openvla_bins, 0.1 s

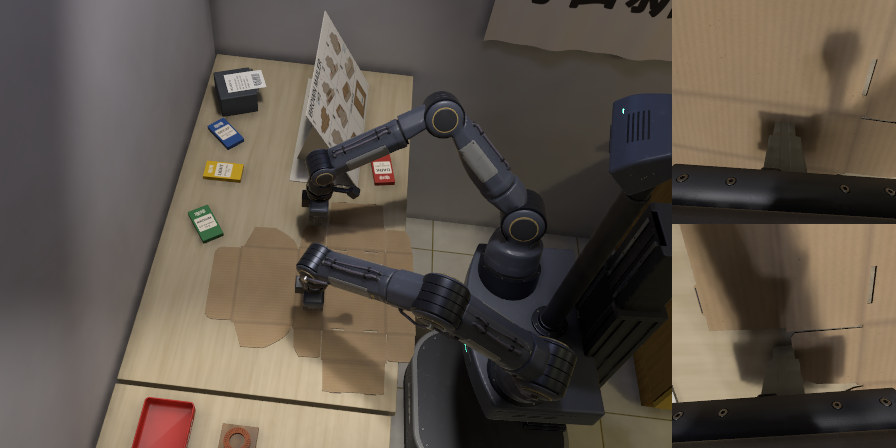R -47 -9 1814, -5 57 82, -3 82 -57, 0. L -56 188 1670, -6 46 89, -4 89 -46, 0. Base. Camera 1485, 6 -58 -81

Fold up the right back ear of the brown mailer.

128 126 125 119 127 127 0 128 128 128 128 128 128 0 128 128 128
